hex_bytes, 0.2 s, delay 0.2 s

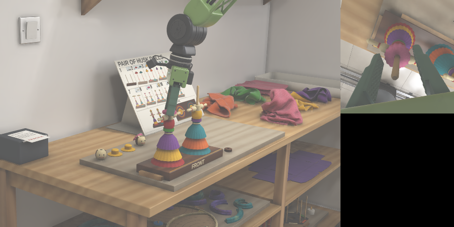R 10 393 1603, -18 98 -1, -8 0 100, 50. Camera 1389, 1 24 97, 100 -3 0

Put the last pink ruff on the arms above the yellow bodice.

90B87D7D97D8843903841
